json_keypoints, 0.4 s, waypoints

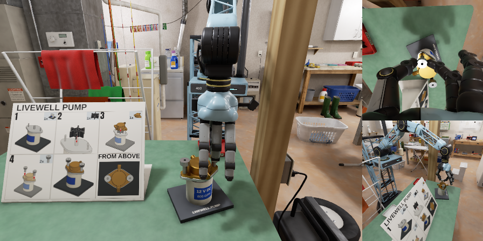R 903 68 1035, 0 0 -100, 100 8 0, 21, tips 0 -24 176, 30 95 176, 0 20 178, -30 95 176. Base. Camera 1400 73 1316, -92 -18 -36, -19 98 -1
{"arm": {"points": [902.6, 68.2, 1154.5, 882.7, 66.7, 1034.5, 923.4, 70.1, 1034.6], "thumb": [0.0, -24.3, 175.6], "index": [30.3, 94.6, 176.1], "middle": [0.0, 19.8, 177.8], "ring": [-30.3, 95.0, 176.3]}, "base": [0.0, 0.0, 0.000]}

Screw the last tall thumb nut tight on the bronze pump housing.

{"arm": {"points": [902.8, 69.3, 1155.4, 883.5, 75.7, 1035.3, 923.1, 63.0, 1035.5], "thumb": [0.0, -25.2, 175.6], "index": [30.3, 95.3, 176.2], "middle": [0.0, 21.3, 178.0], "ring": [-30.3, 94.9, 176.4]}, "base": [-0.2, 0.0, 0.000]}
